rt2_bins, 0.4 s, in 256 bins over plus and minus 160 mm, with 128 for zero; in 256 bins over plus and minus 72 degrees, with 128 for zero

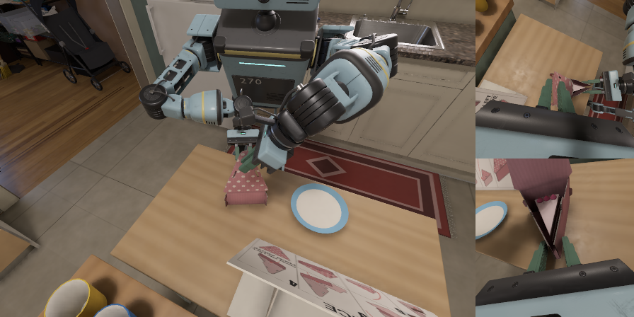R 493 -6 29, 81 19 -56, 23 -97 1, 30. L 650 33 223, -1 -56 -83, -100 1 1, 12. Base. Camera 967 96 609, -64 -17 -75, -22 98 -3

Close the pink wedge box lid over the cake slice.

0 128 128 128 128 128 128 193 110 121 124 128 128 128 227 128 128 128
